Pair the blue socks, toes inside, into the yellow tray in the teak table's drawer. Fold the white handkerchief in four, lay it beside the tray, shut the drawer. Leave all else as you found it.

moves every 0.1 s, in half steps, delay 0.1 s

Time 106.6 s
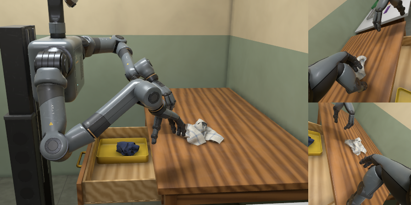C516 R511610514502600502572498569096t517484620i529609622m506610623r482610620e419604477 L510607590502600499415503552042t517482624i526424625m506423625r485424621e450541683

hold
R500500502
hold
hold
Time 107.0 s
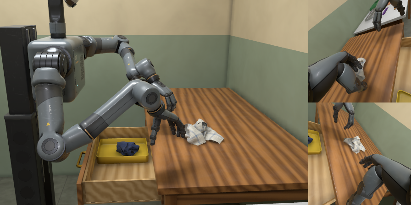C516 R511610513502600502573498568096t517484620i529609622m506610623r482610620e418604477 L510607589502600499415503553042t517482624i526424625m506423625r485424621e451541683

hold
hold
Li500499500
Lt500505501i501494502m500498501r500502499
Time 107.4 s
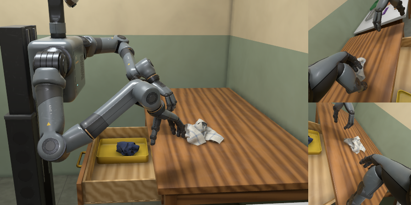C516 R511610513502600502573498568096t517484620i529609622m506610623r482610620e419604477 L510607589502600499415503553042t517482624i526424625m506423625r485424621e451541683

Lt500515501i501487502m500489501r501517491
Lt500523500i502477500m500478501r502530475
Lt500523498i502479498m500473499r502531457
Lt500518497m500479499r501520456
Li501491498r500507471
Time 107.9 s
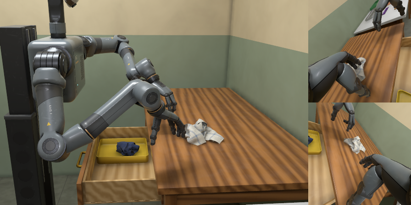C516 R511610513502600502573498568096t517484620i529609622m506610623r482610620e419604477 L510607589502600499415503553084t517503624i528402626m506404626r487453597e451541683

L500500498
Lr500500496
R500500498
Rt500501501i500499501r500496501
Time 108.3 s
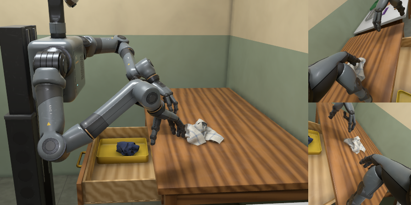C516 R511610513502600502573498568096t517484620i529609622m506610623r482610620e419604477 L510607589502600499415503553096t517513622i529395624m506393625r487460568e451541683

Ri500498501m500499500r502476500
Rt500503502i500497502m500498501r505441483
Rr505437458
Rm500498501r503456452
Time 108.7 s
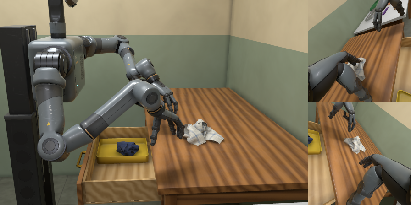C516 R511610513502600502573498568096t517485621i529607623m506609624r485568614e419604477 L510607589502600499415503553096t517513622i529395624m506393625r487460567e451541683

Rr501484465
Rr500497486
Rr500499494
Rr500501495 Lt500499500i500501500m500501499
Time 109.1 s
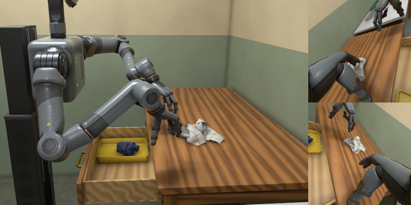C516 R511610513502600502573498568096t517487622i529606623m506607624r487539571e419604477 L510607589502600499415503553096t517513622i529395624m506393625r487460567e451541683

L510504504t500494502i499506501m500506500
L526510509t500489502i499511501m500512500
L535514512t500486501i499510499m500512500
L539516512t500489500m500512500
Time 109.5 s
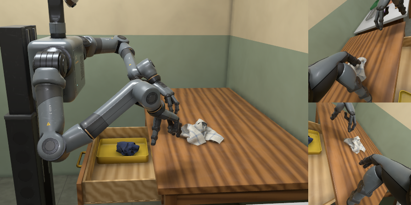C516 R511610513502600502573498568096t517487622i529606623m506607624r487540567e419604477 L514608590502600499415503553086t517505624i528405626m506401625r487460567e452541682

L540516510500498500500t500491500i499506499m500512500
L538516510t500489500i499509500m500512500
L537514512t500487500i499513500m500512500
L537514512i499511500m500512500
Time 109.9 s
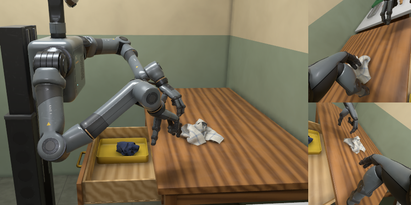C516 R511610513502600502573498568096t517487622i529606623m506607624r487541567e419604477 L523612593502600499415502552060t517492624i527415625m506415625r487460567e454543680

L539514514t500491500i500505500m500505500
L539516512500498500500t500498500i500505500m500505500
L537516512t500498500
L537514512t500501500i500501500m500501500e515496487
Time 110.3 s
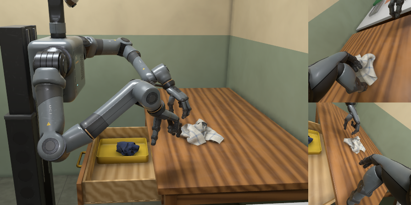C516 R511610513502600501573498568096t517487622i529606623m506607624r487541567e419604477 L531616595502600499414502552043t517483624i526424625m506424625r487460567e457545677

L537514512t500493499i500503499m500504499r500500499e519498483
L537514512t500498500i500501500m500501500
L537516512500498500500t500495500i500503500m500503500
L537516512t500501500i500499500m500499500
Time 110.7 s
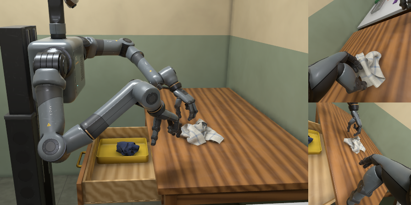C516 R511610513502600502573498568096t517487622i529606623m506607624r487541567e419604477 L540619598502600499414502551036t517480623i526427624m506427624r487460566e460545674

L537516512i500499500m500499500
L537514512
L528510507
hold
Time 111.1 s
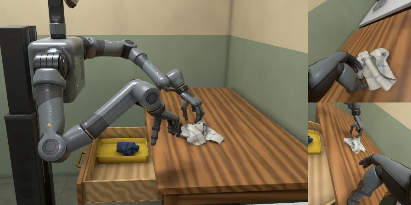C516 R511610513502600501573498568096t517487622i529606623m506607624r487541567e419604477 L548622601502600499414502551038t517480623i526426624m506426624r487460566e463546671

L502500500500500500500
hold
hold
L500510500
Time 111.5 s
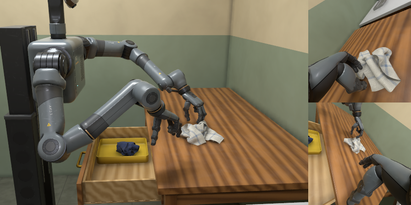C516 R511610513502600502573498568096t517487622i529606623m506607624r487541567e419604477 L549623601502600499414502551038t517481623i526426624m506426624r487460566e463546670

L500528500
L500540500
L500540500
L500540500
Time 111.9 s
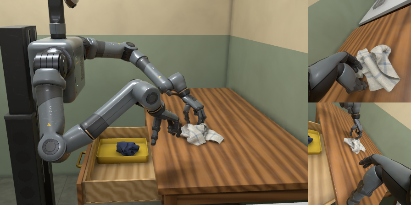C516 R511610513502600502573498568096t517487622i529606623m506607624r487541567e419604477 L549629601501600499414502551038t517481623i526426624m506426624r487460566e464551669

L498540500
L500530500
L500514500
hold
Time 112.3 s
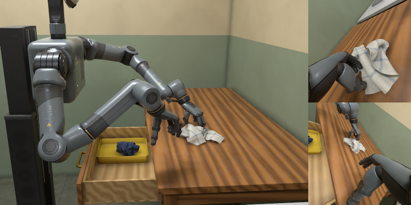C516 R511610513502600502573498568096t517487622i529606623m506607624r487541567e419604477 L549635601502600499414502551038t517481623i526427624m506426624r487460566e464555668

hold
hold
L502504500t500495500i500504500m500504500
L504504498
L504504498m500504500
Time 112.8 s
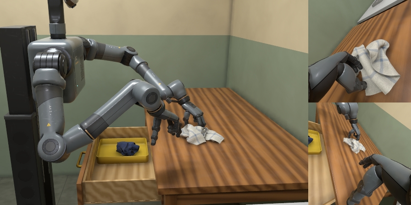C516 R511610513502600502573498568096t517487622i529606623m506607624r487541567e419604477 L549636601502600498414503551034t517479623i526428624m506428624r487460566e464555667

L504504498t500496500i500504500m500504500
L504502498t500497500m500504500
L504502498t500497500i500503500m500504500
L504504498t500496500i500503500m500504500
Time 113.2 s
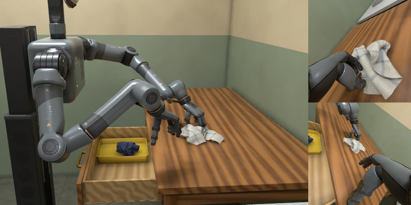C516 R511610513502600502573498568096t517487622i529606623m506607624r487541567e419604477 L550635600502600499414502551025t517474623i525433624m506433624r487460566e465555666

L504504498i500503500m500504500
L504502498t500496500m500504500e508492490
L506502498t500496500i500502501m500504500e508490490
L506504498t500496500i500502501m500504500e504502492
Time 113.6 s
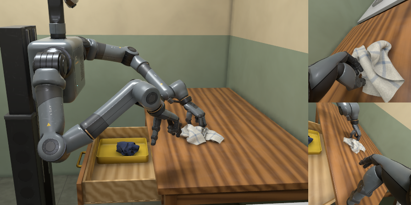C516 R511610513502600502573498568096t517487622i529606623m506607624r487541567e419604477 L551635599502600499414502551016t517470623i525437624m506438624r487460566e466554665

L504502498t500496500i500502501m500504501e504504494
L504504498t500496500i500503500m500504500
L506504498t500496500i500504500m500504500
Lt500496500m500505500
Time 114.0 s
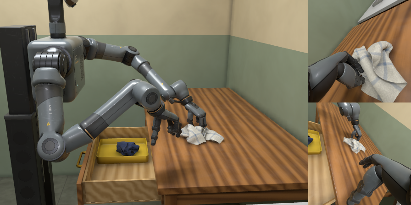C516 R511610513502600502573498568096t517487622i529606623m506607624r487541567e419604477 L552635599502600499414502551008t517466623i525441624m506442625r487460566e466554664

Lt500496500i500503501
Lt500496500i500503501m500504500
R500500502 Lt500495500i500504500m500505500
Lt500495500i499505500m500505500
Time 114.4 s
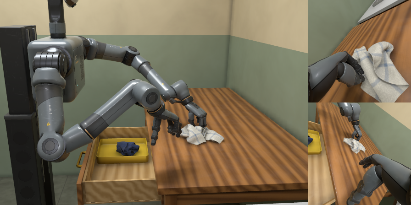C516 R511610513502600502573498568096t517487622i529606623m506607624r487541567e419604477 L553635598502600499414502551000t517462624i524446625m506448625r487460566e467554664

Lt500494500i499506499m500505500
Lt500497499m500502499
L500504502t502483494i499508497m500508496r500500499
L500492502t504471488i499514494m500514492r500500497
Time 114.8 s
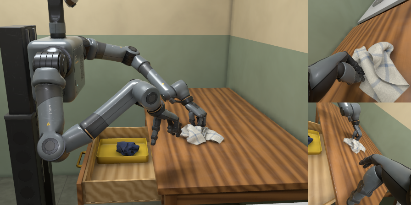C516 R511610513502600502573498568096t517487622i529606623m506607624r487541567e419604477 L553635598502600499414502551000t516463625i524449625m506449626r487460566e467554664

L500474502t506464483i499517492m500518490
L500464502t505467484m500517490r500500497
L498462500r500500497
L498474498r500500497
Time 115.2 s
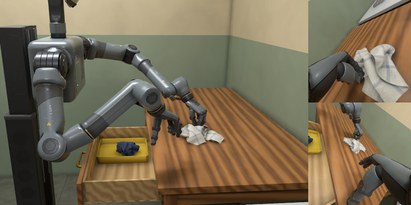C516 R511610513502600502573498568096t517487622i529606623m506607624r487541567e419604477 L553630599502600499414502551000t516455623i524449625m506454624r487460563e466550666

Lr500500497
Lr500500497
Lt501503501i500500499m500495501r500499499
Lr500499503
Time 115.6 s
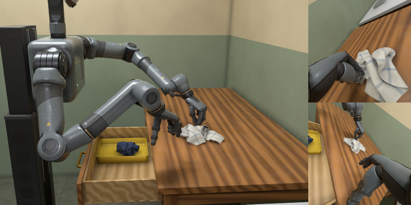C516 R511610513502600502573498568096t517487622i529606623m506607624r487541567e419604477 L553628599502600499414502551000t516454623i524449625m506454624r487460560e466550666

Lr500500505
L498498500t501495498i500505499m500501499r500500503
L498498500t501496498i500504499m500501499r500500497
Lt501500499i500502499m500499500r500500497
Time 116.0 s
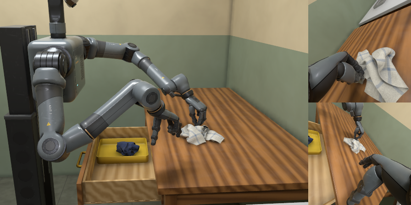C516 R511610513502600502573498568096t517487622i529606623m506607624r487541567e419604477 L553627599502600499414502551000t517455623i524446625m506450624r487459563e466549666

Lt500501500i500502499r500500499
Lt500500499i500502499m500499500r500500502
Lt500499499
L496502506502496500500r500500501
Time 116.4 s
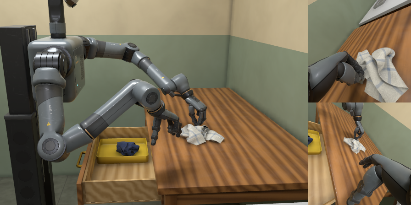C516 R511610513502600502573498568096t517487622i529606623m506607624r487541567e419604477 L552627599502600499414502551000t517456622i524447625m506450624r487459562e466549666

L483512519502486502500
L477522527500478502500r500500499
L479528527500478502500
L483532521500484502500
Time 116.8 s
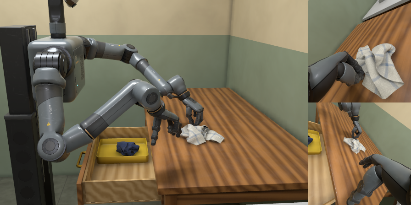C516 R511610513502600502573498568096t517487622i529606623m506607624r487541567e419604477 L549631603501600500409501540000t517457622i524447625m506450624r487459562e464552669

L490534509500492500500m500499501
L496530504502496500500t500500499i500501500
L498516502
Lt501490496i499506498m500506498
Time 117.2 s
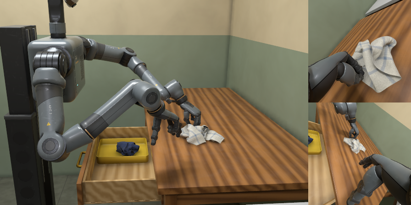C516 R511610513502600502573498568096t517487622i529606623m506607624r487541567e419604477 L547636605501600500406501535000t516458622i524448625m506450624r487459561e462556670

L498512502500500502500t503479491i499513495m500512494
Lt504471487i499517493m500515492r500499498
L498510502i499517493m500514492
L496506502t505473487m500514492r500499497
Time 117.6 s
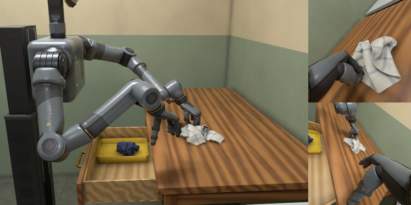C516 R511610513502600502573498568096t517487622i529606623m506607624r487541567e419604477 L547636605500600500406501535000t516454622i524449625m506452624r487459560e461557670

L498504508502494502500t505473487
L497504522500480500500i499518492r500499498
L494504534500468500500m500515491r500499498e485508513
L492504538500464500500t505473486e489502511
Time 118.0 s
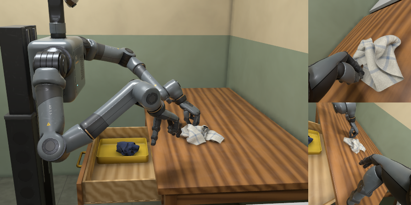C516 R511610513502600502573498568096t517487622i529606623m506607624r487541567e419604477 L546636608500600500402500522000t516454622i524448625m506452625r486457557e460558672

L494504540500464500500e487506511
L494504538502464502500
L494504538502462502500
L494502538500462500500
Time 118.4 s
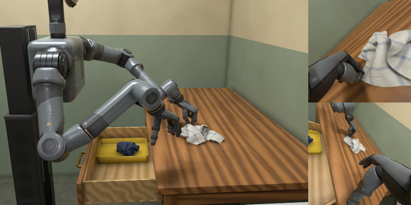C516 R511610513502600502573498568096t517487622i529606623m506607624r487541567e419604477 L545636616500600500400500494000t516454622i524448625m506452625r486457556e457559674

R500500500 L494504538500464500500
L494504538502464502500
L494494534502468502500
L495472518
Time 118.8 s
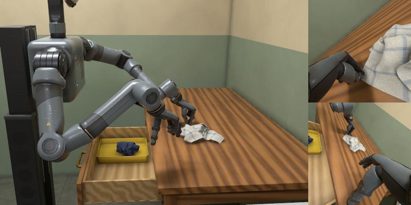C516 R511610513502600502573498568096t517487622i529606623m506607624r487541567e419604477 L544635624500600500405500468000t516454622i524448625m506452625r486457556e456561675

L500460504500496500500
L500474498
hold
hold
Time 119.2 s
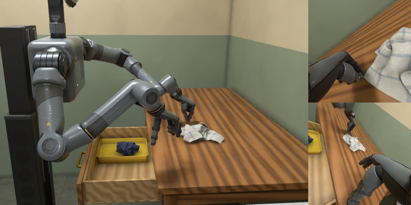C516 R511610513502600502573498568096t517487622i529606623m506607624r487541567e419604477 L544630625500600500406500466000t516454622i524448625m506452625r486457556e455558676

Lt501504501i500501499m500496500r500501503
Lt500504501i500500499r500502506
Lt500504500r500502507
Lt500500499i500502499m500499500
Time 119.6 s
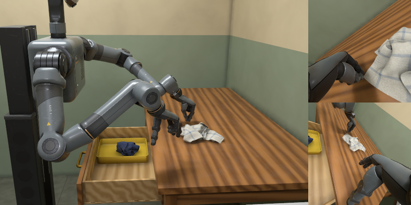C516 R511610513502600502573498568096t517487622i529606623m506607624r487541567e419604477 L544630625500600500406500466000t517456623i524446625m506449625r487459561e455558676

Lt500499499i500503499r500500502
L500498498500514500500t499504501i500499501m500496501e498488506
L500496496500534500500t499516502i501488502m500487502r500500502
L500496494500546500500t499528502i502479501m500476502r500500503
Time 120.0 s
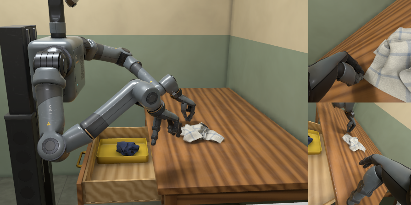C516 R511610513502600502573498568096t517487622i529606623m506607624r487541567e418604477 L544630624500600500402500478000t516460623i524443626m506445625r487459564e455556677

L500498494500548500500t500526500i502479500m500475500
L502498494500546498500i501485499m500483499
L502498494500546500500i501492498
L500498492498548500500i500497499m500498499e504472504
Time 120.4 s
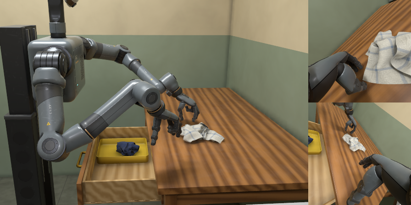C516 R511610513502600502573498568096t517487622i529606623m506607624r487541567e418604477 L544629623500600500401500515046t516485623i526422626m506421625r487459566e453553680

L500496492498548500500t501500500m500500499
L500498494500548500500
L500498494500548500500t501499501i500501500m500501500
L500496494500548500500
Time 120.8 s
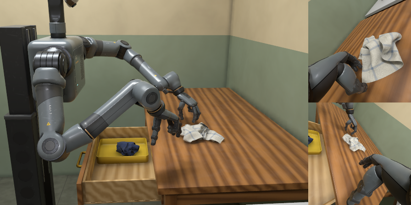C516 R511610513502600502573498568096t517487622i529606623m506607624r487541567e419604477 L544629621500600499413501549047t517485623i526421625m506421625r487459566e455546679

L500496492500548500500
L500496492500548500500
L498498492500548502500
L499496490500548502500
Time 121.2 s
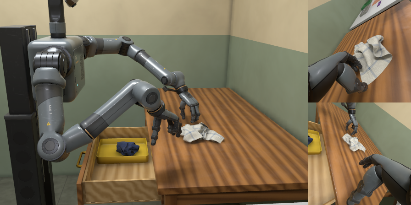C516 R511610513502600502573498568096t517487622i529606623m506607624r487541567e419604477 L545628620501600499433501574046t517485624i526422625m506422625r487459566e458542677

L498498492500550500500
L498498492498550500500
L498496492498548500500
L500496492500548500500
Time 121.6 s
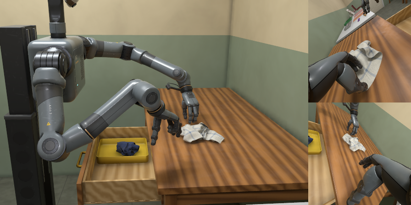C516 R511610513502600501573498568096t517487622i529606623m506607624r487541567e419604477 L545627618500600498468502595046t517485624i526422625m506422625r487459566e462550671

L500498492500546500500
L500498494500532500500
L500500498500514500500
hold
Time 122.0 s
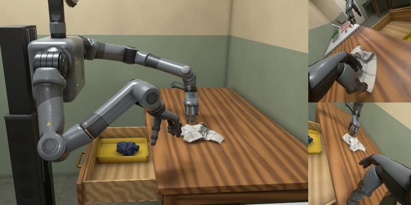C516 R511610513502600502573498568096t517487622i529606623m506607624r487541567e419604477 L545627616500600498492502600046t517485624i526422625m506422625r487459566e466553665

hold
hold
hold
L502500502
L502500502
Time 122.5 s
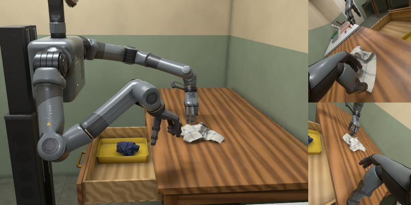C516 R511610513502600502573498568096t517487622i529606623m506607624r487541567e419604477 L545627617500600498492502600046t517485624i526422625m506422625r487459566e466553665

hold
hold
L504518496e507502488
L508536492
L510542491
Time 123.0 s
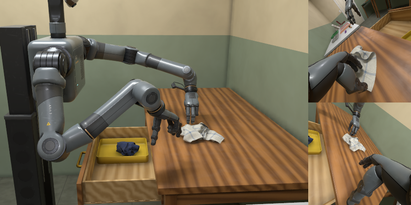C516 R511610513502600501573498568096t517487622i529606623m506607624r487541567e419604477 L546630616500600498492502600046t517485624i526422625m506422625r487459566e468554662

L508540492
L504522496
L500506498
hold
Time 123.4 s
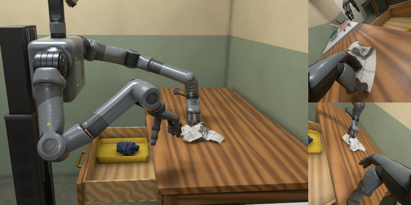C516 R511610513502600502573498568096t517487622i529606623m506607624r487541567e418604477 L547636615500600498492502600047t517485624i526422625m506422625r487459566e469557659

hold
Lt500499500
Li500503500m500502500
Lt500495500i499506500m500505500
Li499506500m500505500
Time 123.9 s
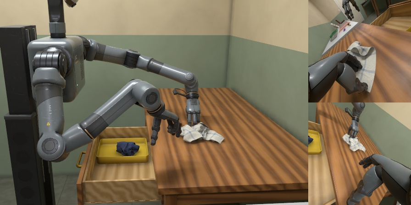C516 R511610513502600502573498568096t517487622i529606623m506607624r487541567e418604477 L547636615500600499492501600044t517485624i526424625m506424625r487459566e469557659

Li499507500m500505500
L500504500t500495500i499507500m500506500
Lt500495500i499507500m500506500
Lt500495500i499507500m500506500
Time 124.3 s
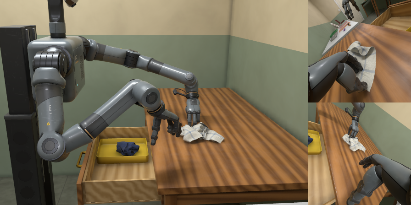C516 R511610513502600502573498568096t517487622i529606623m506607624r487541567e419604477 L547636615500600499492501600034t517482624i525433625m506431625r487459566e469557659

Lt500494500i499507500m500506500
Lt500494500i499508500m500506500
Lt500493499i499508499m500506499
Lt500493499i499508499m500506499
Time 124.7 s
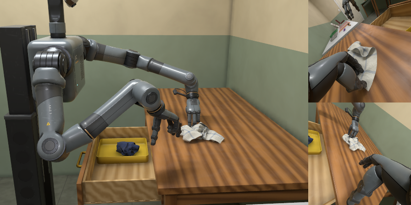C516 R511610513502600502573498568096t517487622i529606623m506607624r487541567e419604477 L547636615500600499492501600022t516478624i525441625m506438625r487459566e469557659

Lt500493500i499507499m500505500
Li499506500m500504500
Lt500494500i500505499m500504500
Lt501492500i500505499m500505500
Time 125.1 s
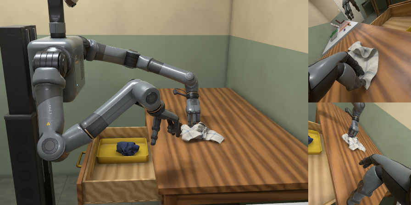C516 R511610513502600502573498568096t517487622i529606623m506607624r487541567e419604477 L547636615500600499492501600011t516473624i524449625m506443624r487459566e469557659

Lt501492499m500505500
Lt501492499m500505500
Lt500492500m500505500
Lt500494500m500505500
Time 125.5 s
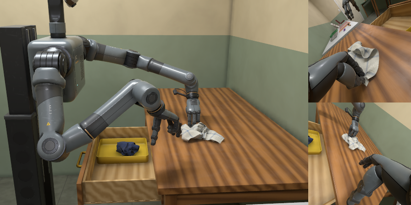C516 R511610513502600502573498568096t517487622i529606623m506607624r487541567e419604477 L547636615500600498492502600000t517467624i524452624m506449625r487459566e469557659

Lt500493500
Lt500491499
Lt500490499
Lt500489499
